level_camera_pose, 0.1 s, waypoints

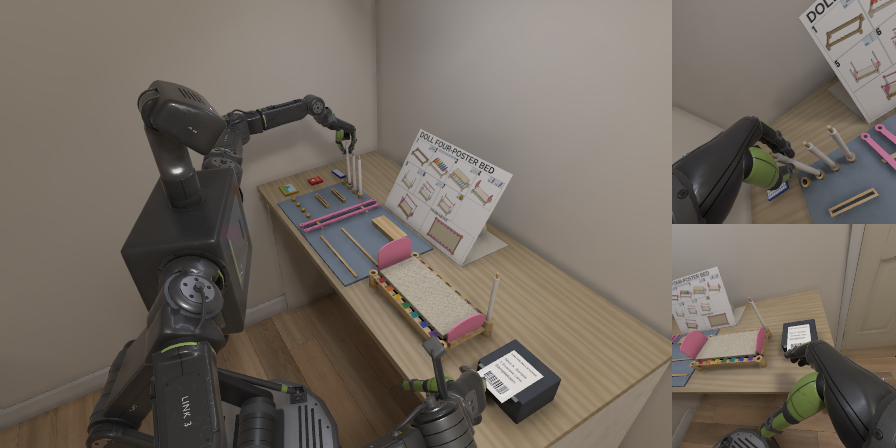R 133 658 448, -32 66 68, 94 18 28, 96, tips 15 -12 123, 21 106 124, 4 106 125, -13 107 122, -28 104 102. L -5 663 1432, 4 100 2, -88 4 -47, 6, tips 15 -34 124, 24 -54 125, 7 -56 126, -10 -41 63, -21 -39 57. Base. Camera 839, -4 57 82, 100 7 0
R533665362468566568594518528096t500500500i500500500m500500500r500500500l500500500 L499666608504600502412504453006t500500500i500500500m500500500r500500500l500500500 B500500500

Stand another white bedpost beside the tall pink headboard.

R533665362468567567594518528096 L499653608503600503411504454002t500497499i500501500m500501500r500500501l501500501
